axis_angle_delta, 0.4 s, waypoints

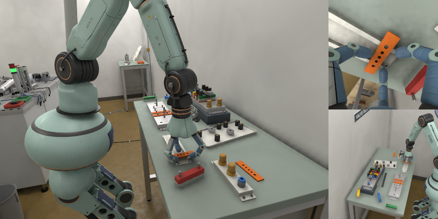R 292 -295 14, 0 -1 -100, 3 -100 1, 47, tips 0 -31 133, 27 16 133, -27 16 133. Base. Camera 116 -816 390, 21 91 -35, 97 -24 -4

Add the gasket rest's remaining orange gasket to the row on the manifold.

position: 0.0 0.0 -0.2; gripper: 4.5; thumb: 0.0 0.3 0.0; index: -0.3 -0.2 0.0; middle: 0.3 -0.2 0.0
